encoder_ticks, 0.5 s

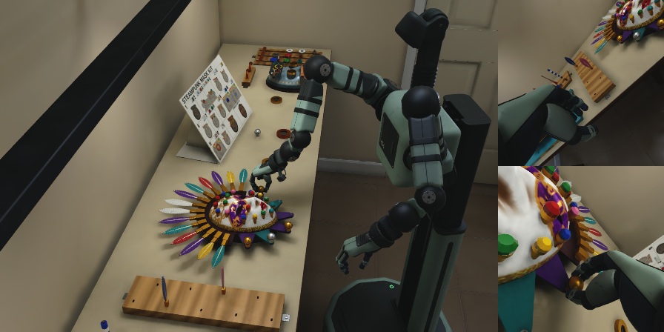R joints 124 -6 30 107 46 11 39, 519 -116 63, 1 0 -100, 90 -44 1, 17, tips 11 23 104, 20 53 105, 5 54 106, -8 36 46. L joints 158 10 -70 123 -57 -17 -49, 353 439 240, 0 1 -100, -98 18 0, 27, tips 13 -20 104, 18 -58 105, 3 -59 105, -10 -59 102. Torso joints 773. Base. Camera 708 1356 1249, -8 -80 -59, -99 11 -1
3458,1981,2387,3260,2573,2170,2493,17,11,23,104,20,53,105,5,54,106,-8,36,46,3851,2158,1251,3448,1402,1851,1491,27,13,-20,104,18,-58,105,3,-59,105,-10,-59,102,773,0,0,2048

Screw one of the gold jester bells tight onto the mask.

3460,1984,2385,3264,2566,2175,2481,21,11,21,104,21,55,105,5,56,105,-8,35,47,3851,2159,1252,3447,1402,1851,1492,26,13,-19,104,18,-59,105,3,-59,105,-10,-59,103,773,0,0,2048
